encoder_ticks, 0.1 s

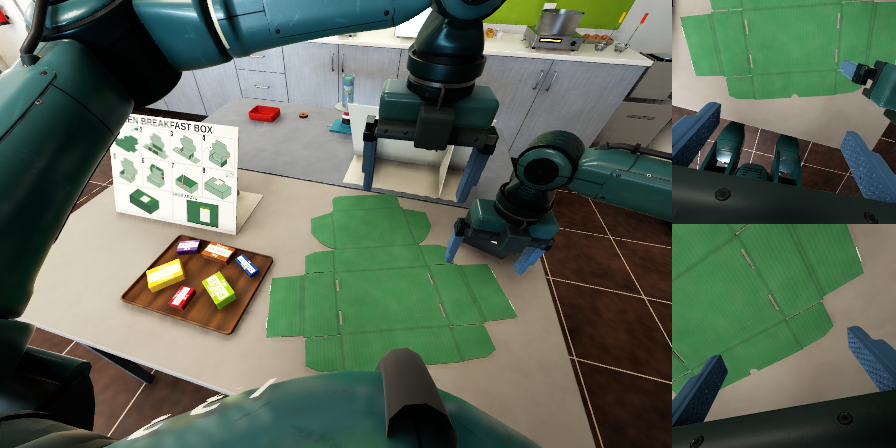R joints 89 43 -95 102 88 -84 58, 464 -181 202, 1 1 -100, 0 -100 -1, 110. L joints 108 10 -85 88 107 -98 80, 416 -22 380, 0 0 -100, 0 -100 0, 110. Torso joints 491. Base. Head 12 45. Camera 109 17 601, 69 15 -71, 21 -98 0
3057,2540,968,3204,3046,1093,2712,110,3271,2167,1075,3050,3268,934,2954,110,491,0,0,2048,2185,2561

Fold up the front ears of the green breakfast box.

3057,2539,968,3203,3046,1094,2712,110,3271,2167,1075,3050,3267,934,2953,110,491,-1,-1,2048,2184,2559
